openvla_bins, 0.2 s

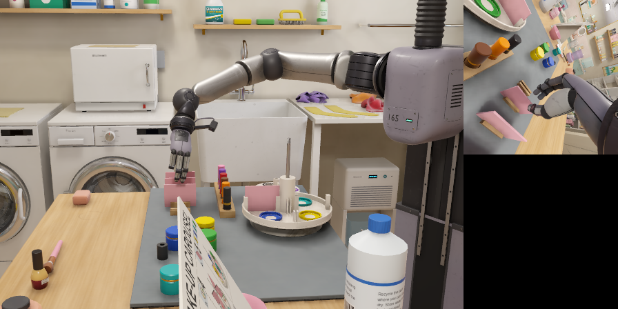R -131 54 1320, -18 95 24, 9 26 -96, 19, tips 12 24 105, 20 55 106, 5 55 105, -8 34 55. Base. Camera 486, 1 -97 -26

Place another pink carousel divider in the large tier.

128 140 131 128 128 128 36 128 131 128 128 125 128 128 125 128 128 128 128 128 128 128
